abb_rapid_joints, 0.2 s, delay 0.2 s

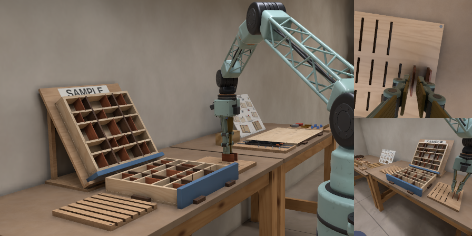R joints 41 58 67 0 56 -42, 776 -645 81, 0 0 -100, 3 -100 0, 16. Torso joints 149. Camera -177 1108 477, 58 -81 -12, -82 -58 -2
MoveAbsJ [40.9,57.6,66.8,-0.1,55.7,-42.4], vmax, fine, tool0;
g_MoveTo 16.0;
Set_torso [148.6];

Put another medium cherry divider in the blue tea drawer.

MoveAbsJ [40.9,58.7,67.2,-0.1,54.0,-42.4], vmax, fine, tool0;
